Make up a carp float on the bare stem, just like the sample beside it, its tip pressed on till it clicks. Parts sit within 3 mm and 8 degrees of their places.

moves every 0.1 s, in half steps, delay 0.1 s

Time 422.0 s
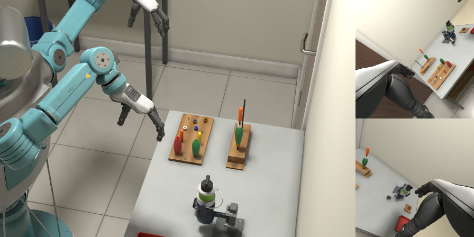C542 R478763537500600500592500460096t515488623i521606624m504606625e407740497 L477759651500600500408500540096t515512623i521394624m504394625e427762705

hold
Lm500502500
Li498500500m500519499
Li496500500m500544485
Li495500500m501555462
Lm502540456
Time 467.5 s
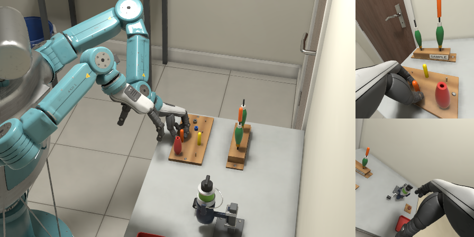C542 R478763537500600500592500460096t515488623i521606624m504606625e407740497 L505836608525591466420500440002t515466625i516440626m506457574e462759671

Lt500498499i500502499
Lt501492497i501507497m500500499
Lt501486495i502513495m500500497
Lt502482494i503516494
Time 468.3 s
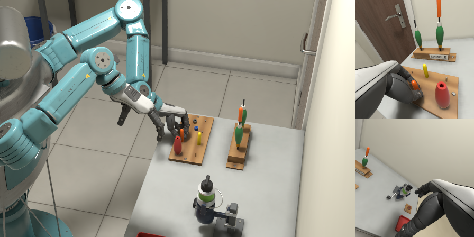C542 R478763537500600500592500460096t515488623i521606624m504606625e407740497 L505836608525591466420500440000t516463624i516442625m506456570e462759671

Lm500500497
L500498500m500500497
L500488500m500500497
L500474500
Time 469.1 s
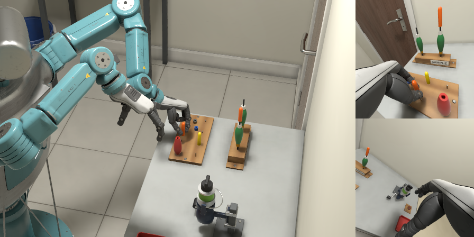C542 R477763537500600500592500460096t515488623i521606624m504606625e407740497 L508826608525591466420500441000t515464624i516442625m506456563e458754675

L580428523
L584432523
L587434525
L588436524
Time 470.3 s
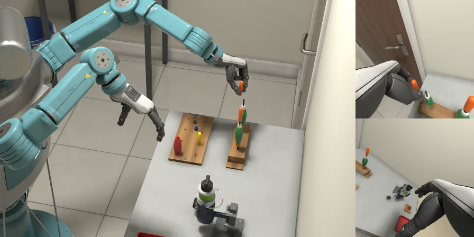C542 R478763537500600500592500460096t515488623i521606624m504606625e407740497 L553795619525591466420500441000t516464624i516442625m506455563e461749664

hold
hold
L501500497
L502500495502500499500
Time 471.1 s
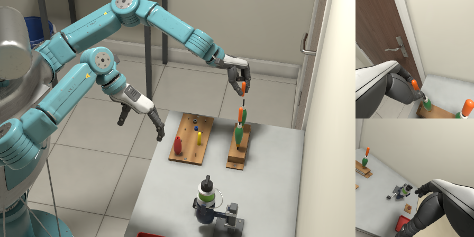C542 R478763537500600500592500460096t515488623i521606624m504606625e407740497 L554795617527591468420503441000t516464624i516442626m506455563e462748662

L505502490506500498500
L502504489505500496500
L502506493
L500508496
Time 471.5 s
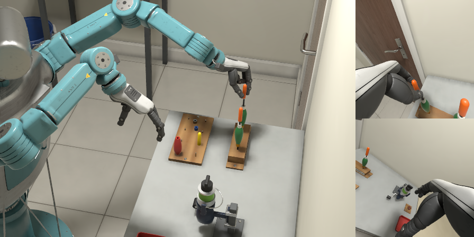C542 R478763537500600500592500460096t515488623i521606624m504606625e407740497 L554796615529591471420506441000t516464624i516442626m506455563e463748660

L502510499
L500510500
L500510500
L500512500
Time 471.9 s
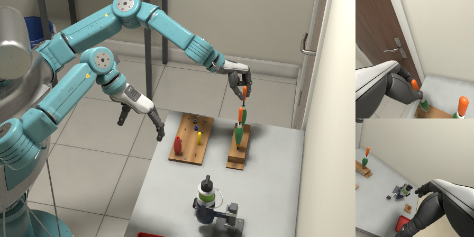C542 R477763537500600500592500460096t515488623i521606624m504606625e407740497 L554798615529591471420506441000t516464624i516442626m506455563e463749660

L500498500t501491497i501510496
hold
hold
hold
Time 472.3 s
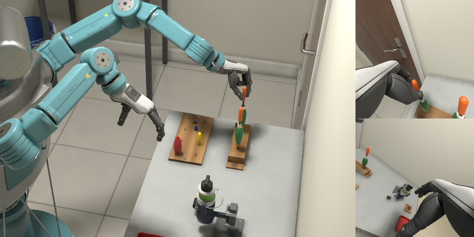C542 R478763537500600500592500460096t515488623i521606624m504606625e407740497 L554797615529591471420506441000t516464624i516442625m506455563e463749660

hold
hold
L500492500500504500500t501493498i501507498
L501486502502508499500
L502488506502520499500
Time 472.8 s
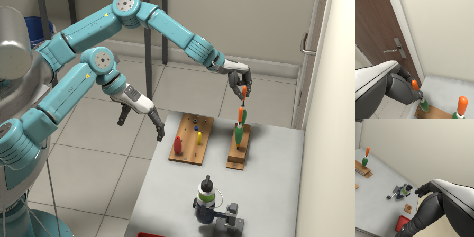C542 R478763537500600500592500460096t515488623i521606624m504606625e407740497 L554796615528591470418507443000t516464624i516442625m506455563e463748660

L502494510500530500500
L502498512500536500500
L502498512500538500500
L502498510500540500500
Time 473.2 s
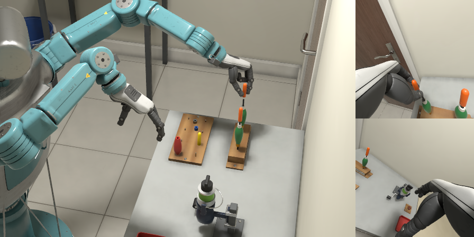C542 R478763537500600500592500460096t515488623i521606624m504606625e407740497 L555795617520591465407507465000t516464624i516442625m506455563e461751667

L500500511500540500500
L500500511500538500500
L502500510500538500500
L502500510500536500500
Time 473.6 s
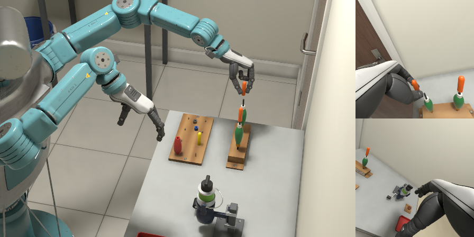C542 R477763537500600500592500460096t515488623i521606624m504606625e407740497 L554795619509591461401507492000t516464624i516442625m506455563e461756671

L502500510500530500500
L500500506500518500500
hold
L500502500502502499500
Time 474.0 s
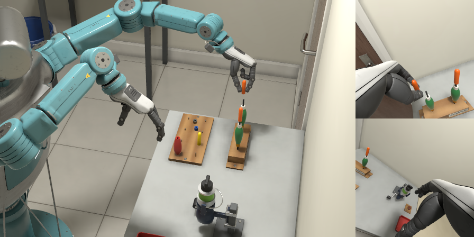C542 R478763537500600500592500460096t515488623i521606624m504606625e407740497 L554795620504591459400507506000t516464624i516442625m506455563e462759671

hold
hold
L499500498
L500500496
L501500491
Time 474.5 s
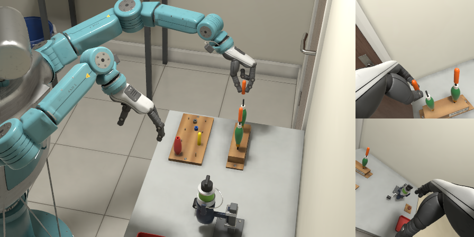C542 R478763537500600500592500460096t515488623i521606624m504606625e407740497 L554795620504592460400507507000t516464624i516442625m506455563e462759671

L500500489
L500500489
L500500489
L501502491
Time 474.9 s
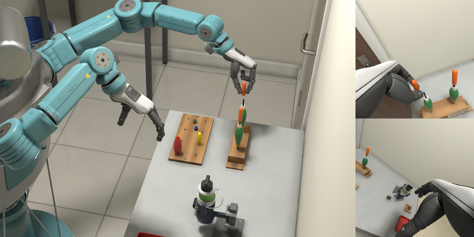C542 R478763537500600500592500460096t515488623i521606624m504606625e407740497 L554795618504592460400507507000t516464624i516442625m506455563e463759670

L501502491
L501502491
L498502490
L499504492
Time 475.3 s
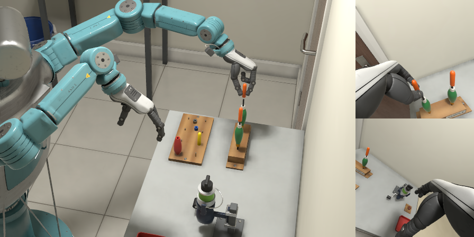C542 R478763537500600500592500460096t515488623i521606624m504606625e407740497 L555795616504592460400507507000t516464624i516442625m506455563e463758669

L500506496
L501510497
L500512500
L500510500
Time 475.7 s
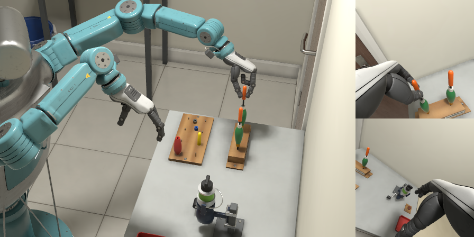C542 R478763537500600500592500460096t515488623i521606624m504606625e407740497 L555797615504592460400507507000t516464624i516442625m506455563e463759669

L500510500
L500512500i501508497
L501500502t501491497i502510496
Lt501490497i502511497
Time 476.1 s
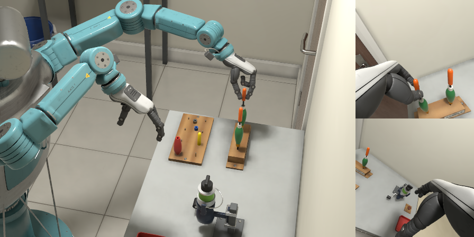C542 R477763537500600500592500460096t515488623i521606624m504606625e407740497 L554798615504592460400507507000t516464624i516442625m506455563e463759669

hold
Li501510497
Lt500489497
hold
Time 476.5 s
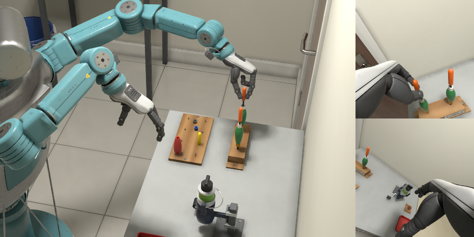C542 R477763537500600500592500460096t515488623i521606624m504606625e407740497 L554798615504592460400507507000t516464624i516443625m506455563e463759669

L500498500t500493498i501506498m500500499
L500492500
L501486502
L498486511498500501500
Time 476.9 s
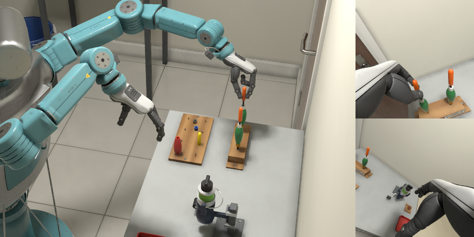C542 R478763537500600500592500460096t515488623i521606624m504606625e407740497 L554797615504592460400507507000t516464624i516442625m506455562e463759668

L497490520
L499496524498500501500
L499500520
hold
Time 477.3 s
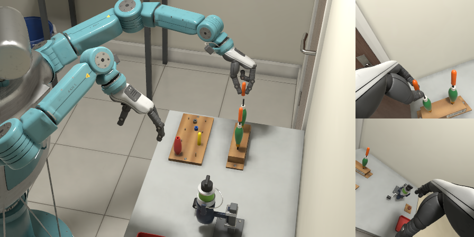C542 R478763537500600500592500460096t515488623i521606624m504606625e407740497 L554795619503591459400507507000t516464624i516442625m506455562e462759671

L499500503
hold
hold
hold
L501502497498498501500
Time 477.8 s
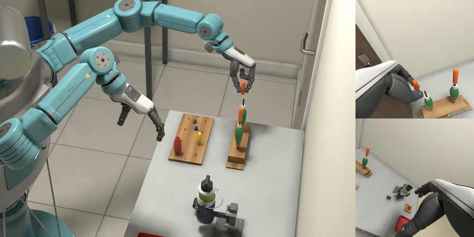C542 R478763537500600500592500460096t515488623i521606624m504606625e407740497 L554795620503591459400506507000t516464624i516442625m506455562e462759671

L502502493496500501500
L502502489496500501500
L502500489496500501500
L503500490494500502500
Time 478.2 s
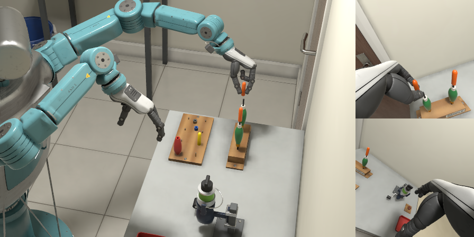C542 R478763537500600500592500460096t515488623i521606624m504606625e407740497 L554795618502590457400506506000t516464624i516442625m506455562e463759670

L503502490
L501504491497500503500
L501506491497500503500
L500508496
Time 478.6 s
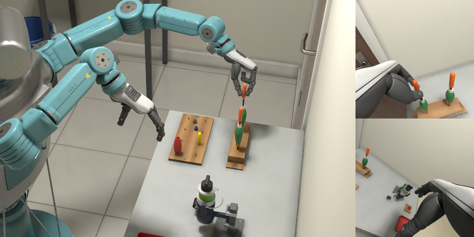C542 R478763537500600500592500460096t515488623i521606624m504606625e407740497 L554796616500589454400504506000t516464624i516442625m506455562e464760669

L502510499
L500510500
L500510500
L500510500
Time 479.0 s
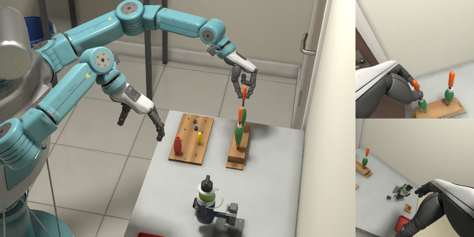C542 R477763537500600500592500460096t515488623i521606624m504606625e407740497 L555797616500589454400504506000t516464624i516442625m506455562e464761669

L500500500t501491497i502509497m500500501
Lt501490497i502510496
hold
hold
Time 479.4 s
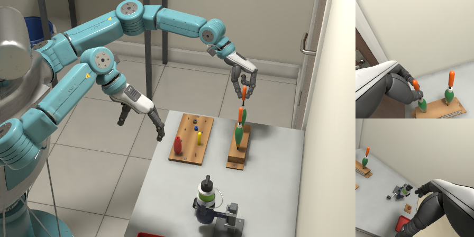C542 R478763537500600500592500460096t515488623i521606624m504606625e407740497 L555797616500589454400503506000t516464624i517443625m506455563e464761669

Li501509497
hold
Lt501493498i501507498m500500499
L501494502
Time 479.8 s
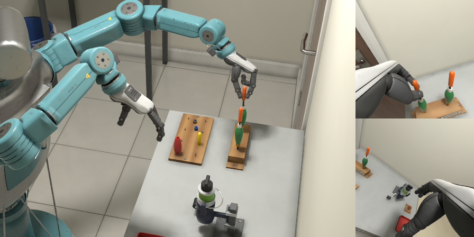C542 R478763537500600500592500460096t515488623i521606624m504606625e407740497 L555797616500589454400503506000t516464624i516442625m506455563e464761669

L501488502
L499486509
L499490520
L499494524
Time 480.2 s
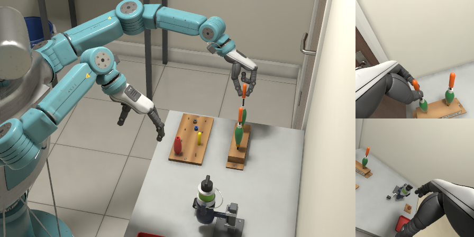C542 R477763537500600500592500460096t515488623i521606624m504606625e407740497 L554795618500589454400503506000t516464624i517442625m507455562e463760669

L500498522
L501500513
hold
hold
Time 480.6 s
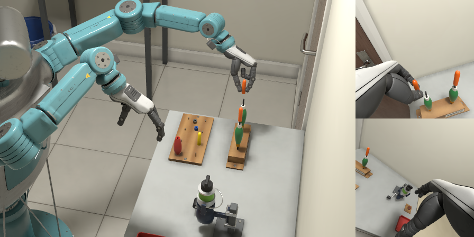C542 R478763537500600500592500460096t515488623i521606624m504606625e407740497 L555795621500589454400504506000t516464624i517442625m507455562e463760671

L497498499500492500500
L497494497500484500500
L495494498500474500500
L492498497500468500500
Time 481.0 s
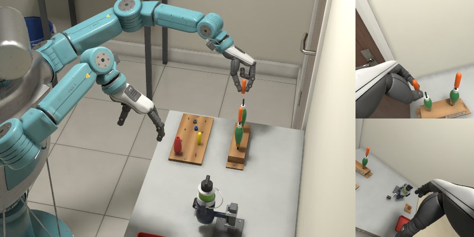C542 R478763537500600500592500460096t515488623i521606624m504606625e407740497 L554794620505589454400503495000t516464624i517442625m507455562e461758672

L492500495500466500500
L492502495500464500500
L492502495500464500500
L492502497500464500500
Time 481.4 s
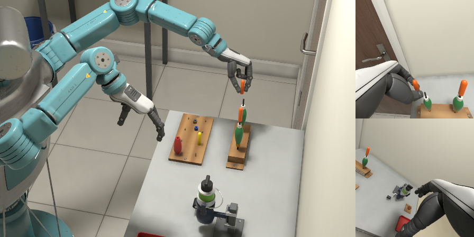C542 R478763537500600500592500460096t515488623i521606624m504606625e407740497 L553794620517589457405504470000t516464624i517442625m507455562e459752672

L492502497500464500500
L492502497500464500500
L492502497500466500500
L493502498500472500500
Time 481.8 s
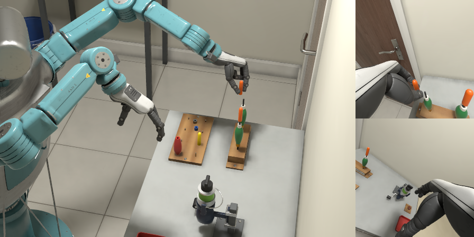C542 R478763537500600500592500460096t515488623i521606624m504606625e407740497 L551795619527589463415504447000t516464624i517442625m507455562e459747668

L496500500500482500500
hold
hold
hold
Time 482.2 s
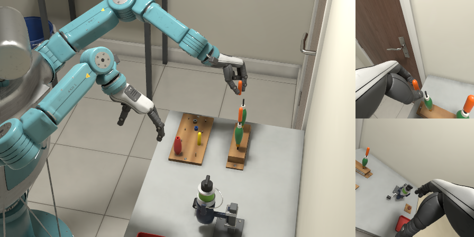C542 R478763537500600500592500460096t515488623i521606624m504606625e407740497 L551795619530589465420504440000t516464624i517442625m507455562e459746667

L501500497
L504500494503500501500
L508500493503500503500
L509500490503500503500
L509502490503500501500
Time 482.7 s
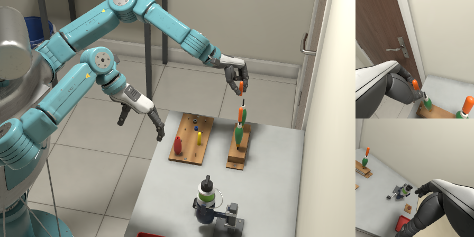C542 R478763537500600500592500460096t515488623i521606624m504606625e407740497 L552795618529590467420504440000t516464624i517442625m507455562e460746664

L507502491504500500500
L507502491
L510500492503500503500
L508504493
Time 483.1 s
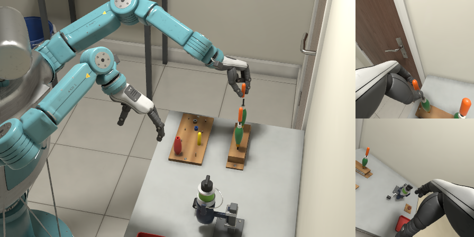C542 R477763537500600500592500460096t515488623i521606624m504606625e407740497 L554795616528591469420504441000t516464624i517442625m507455562e462746660

L504508494503500501500
L501510497
L502510499
L501510502
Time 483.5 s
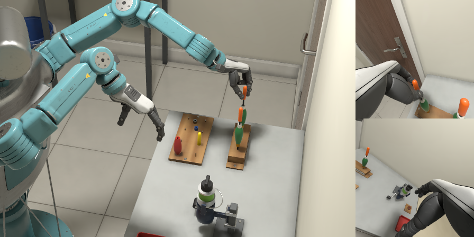C542 R478763537500600500592500460096t515488623i521606624m504606625e407740497 L555797615527591470420505441000t516464624i517442625m507455562e463747658

L502510506
L502510506
L501512504t502491497i500509497
L501512502t502490497i501510496
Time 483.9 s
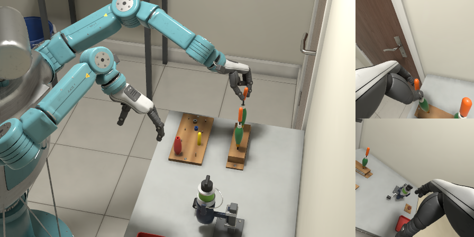C542 R477763537500600500592500460096t515488623i521606624m504606625e407740497 L555798616528591470420505441000t516464624i516442625m507455562e463747659

L501514502t502488496i502512495
L501514502t501487496i502513495
L501516502t500485495i502515495
L499516503t500484494i502515494
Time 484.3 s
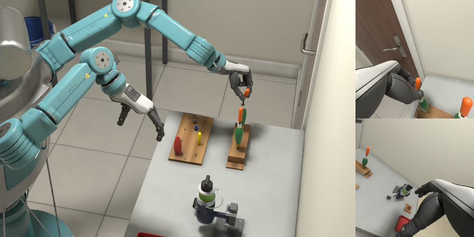C542 R477763537500600500592500460096t515488623i521606624m504606625e407740497 L555799616528591470420505441000t518463624i516443625m507455562e463748659

L499516503
L501502502t500486495i503516494
L501500502501500502500
hold
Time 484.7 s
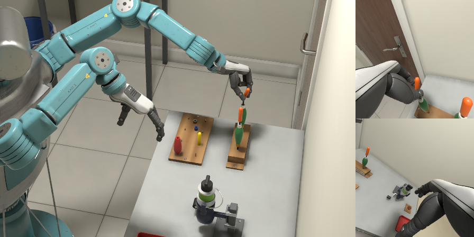C542 R478763537500600500592500460096t515488623i521606624m504606625e407740497 L555799616528591470420505441000t518462624i516443625m507455562e463747659

hold
hold
hold
L499504503
L497504503t499485495
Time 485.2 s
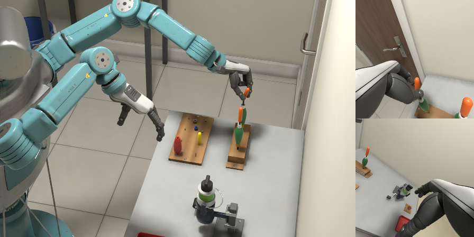C542 R477763537500600500592500460096t515488623i521606624m504606625e407740497 L555799616528591470420505441000t518463624i517443625m507455562e463747659

L497506503
L497506503
hold
hold
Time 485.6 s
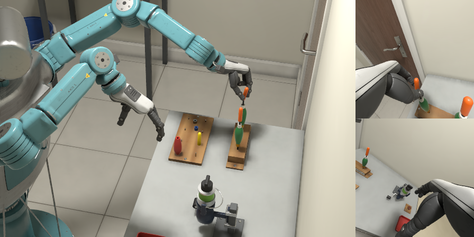C542 R477763537500600500592500460096t515488623i521606624m504606625e407740497 L555798616528591470420505441000t518463624i517443625m507455562e462747660

L499506503497500497500
L498508505493500492500
L498508505490500491500
L498506505490500491500
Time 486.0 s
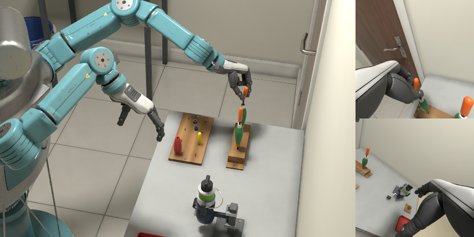C542 R477763537500600500592500460096t515488623i521606624m504606625e407740497 L555798617532589467420506441000t518463624i517443625m507455562e461748663

L497508503493500492500
L497506503494500496500
L499506503497500499500
hold
